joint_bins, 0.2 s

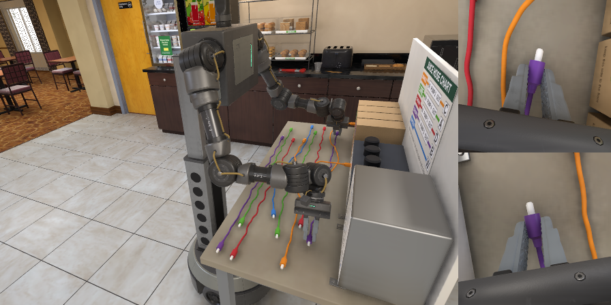R joints 16 18 -10 85 -40 -101 132, 497 -390 35, 5 -45 -89, -100 -6 -3, 17. L joints 15 25 -16 82 8 -94 88, 508 470 36, 5 45 -89, 100 -7 1, 17. Torso joints 919. Base. Camera 561 -1073 715, -39 79 -47, 91 41 -7

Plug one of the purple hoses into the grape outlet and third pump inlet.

121 125 130 159 112 123 129 0 117 134 128 161 126 127 122 0 128 128 128 128
